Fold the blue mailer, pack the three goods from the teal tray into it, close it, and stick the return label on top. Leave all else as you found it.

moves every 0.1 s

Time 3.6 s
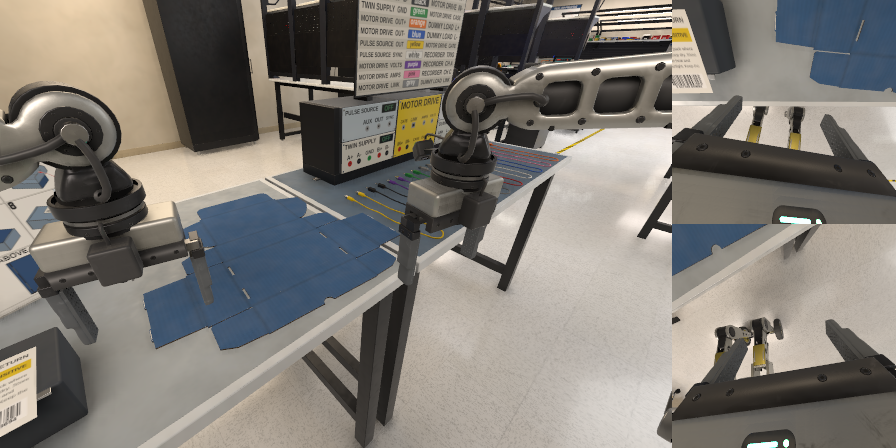C530 R535565332500600500588500548110e600504300 L445567311500600500588500548110e398523258 E472530

hold
R500497500 L500497500
R500490500e500491500 L500490500e500491500
R500482500e500482500 L500482500e500482500
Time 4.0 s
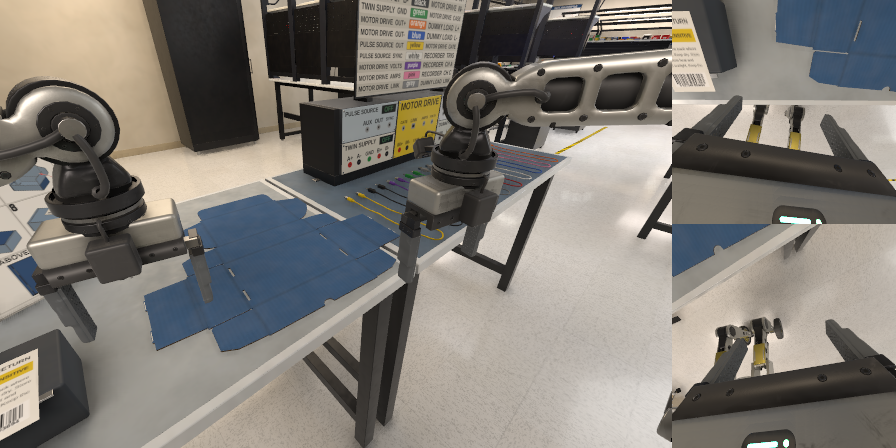C530 R535564332500600500588500548110e600505300 L445566311500600500588500548110e398524257 E472530

R500477500e500477500 L500477500e500477500
R500476500e500477499 L500475500e500477500
R500476500e500478499 L500476500e500478500
R500481500e500480500 L500482500e500480500
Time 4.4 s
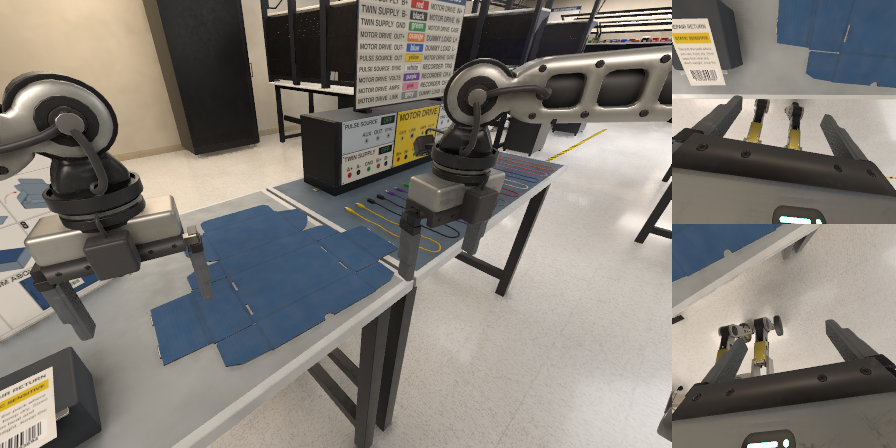C530 R535563332500600500588500548110e600504300 L445565311500600500588500548110e399522258 E472530

R500490500e500485501 L500490500e499486500
hold
hold
hold
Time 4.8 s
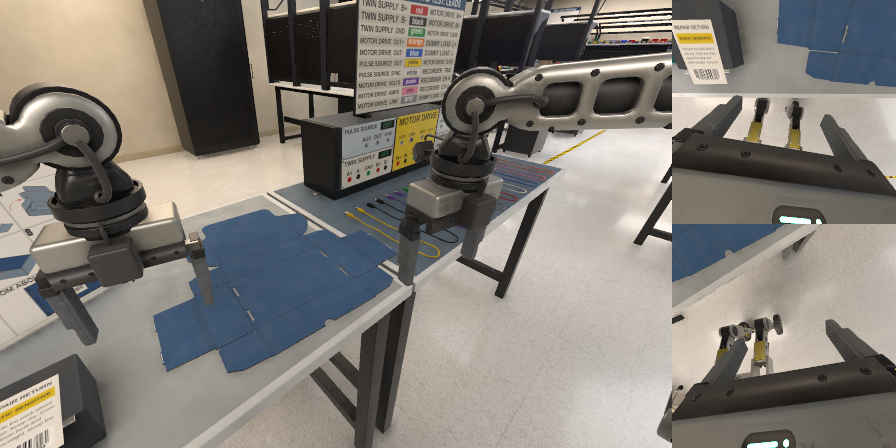C530 R535565332500600500588500548110e600504300 L445567311500600500588500548110e398523258 E472530

hold
hold
B500500497
B500500490
B500500479
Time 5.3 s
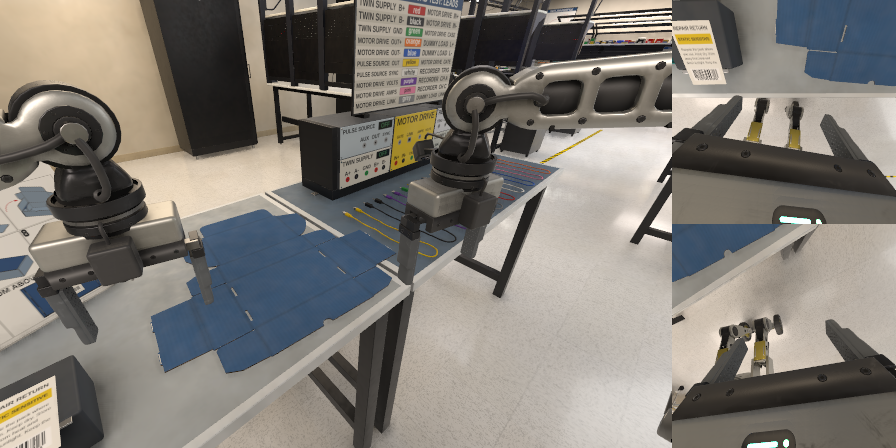C530 R535565332500600500588500548110e600504300 L445567311500600500588500548110e398523258 E472530

R501500500 B500500469
B500500459
L501500501 B500500450
B500500442
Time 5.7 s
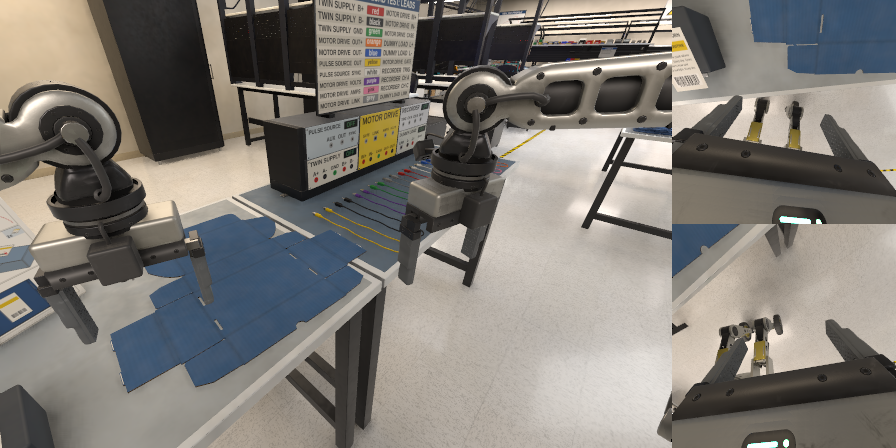C530 R536565332500600500588500548110e600504300 L445567311500600500588500548110e399523258 E472530

R501500500 B500500436
B500500430
B500500425
B500500422
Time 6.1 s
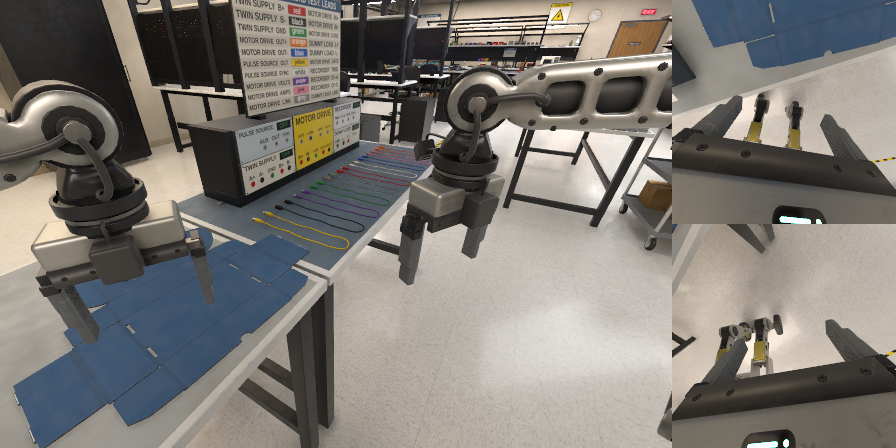C530 R536565332500600500588500548110e600504300 L446567312500600500588500548110e399523258 E472530

B500500421
B500500420
B500500421
B500500423
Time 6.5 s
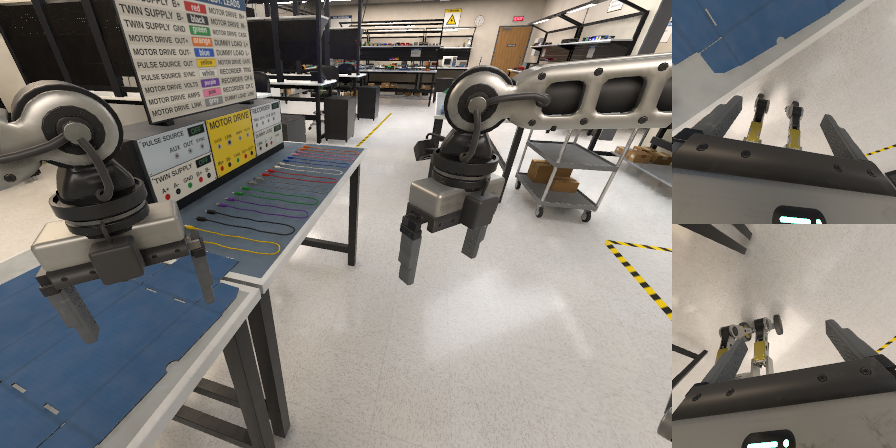C530 R536565332500600500588500548110e600504300 L446567311500600500588500548110e399523258 E472530

B500500427
B500500433
B500500439
B500500446
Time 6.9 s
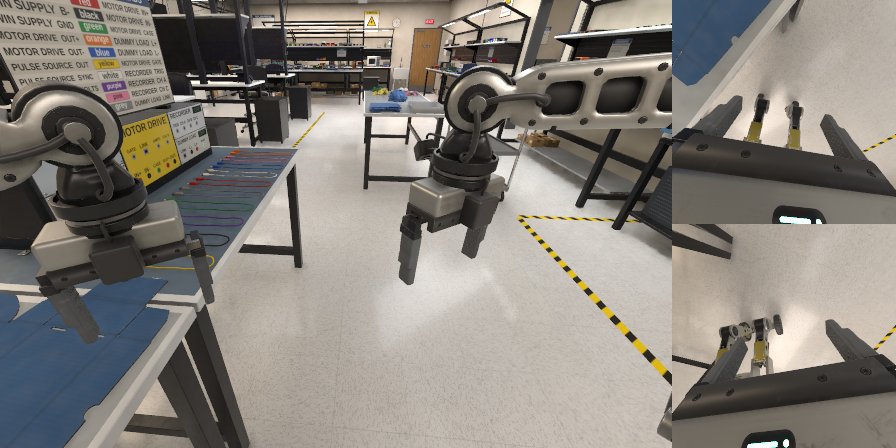C530 R536565332500600500588500548110e600504300 L445567311500600500588500548110e399523258 E472530

B500500455
B500500464
B500500474
R499500500 B500500484
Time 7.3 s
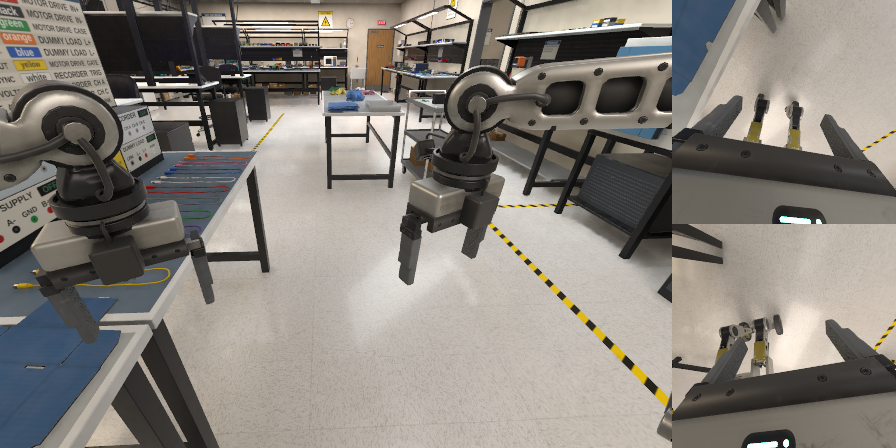C530 R536565332500600500588500548110e600504300 L445567311500600500588500548110e399523258 E472530

L499500499 B501500494
B507500499
B517500501
B528500500
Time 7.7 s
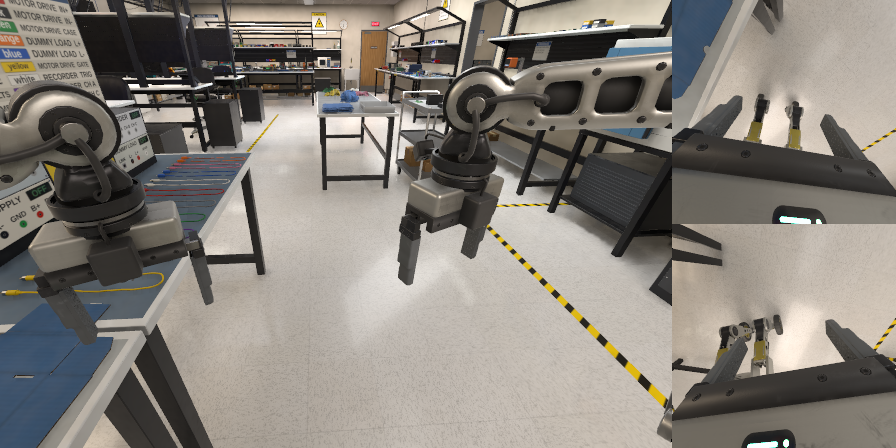C530 R535565333500600500588500548110e599504301 L445567311500600500588500548110e398523258 E472530

B539500500
R499500501 B548500500
B555500500
B561500500
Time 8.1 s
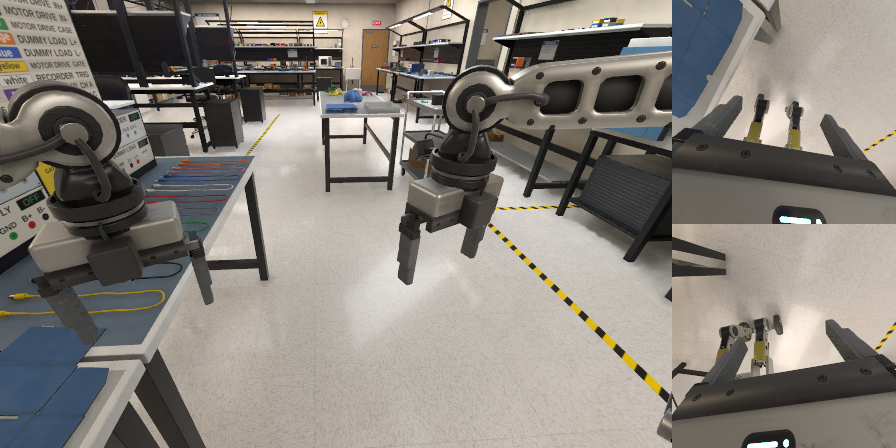C530 R535565332500600500588500548110e600504300 L445567311500600500588500548110e398523258 E472530

B565500500
B566500501
B565500501
B563500500
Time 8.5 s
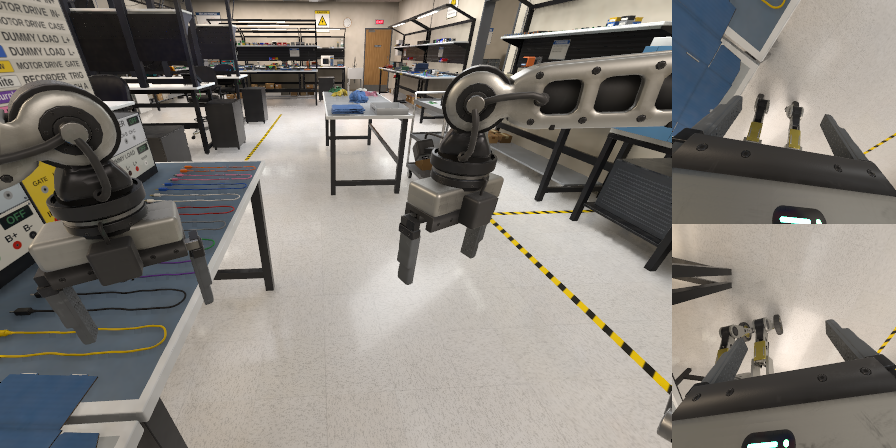C530 R535565332500600500588500548110e600504300 L445567311500600500588500548110e398523257 E472530

B559500500
B553500500
B544500501
B535500500
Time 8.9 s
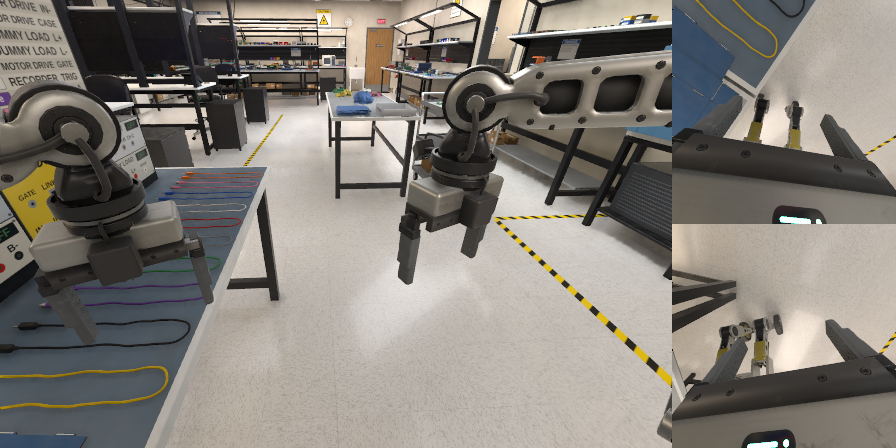C530 R535565332500600500588500548110e600504300 L445567311500600500588500548110e399523257 E472530

B525500500
B514500500
B504500502
B499500508
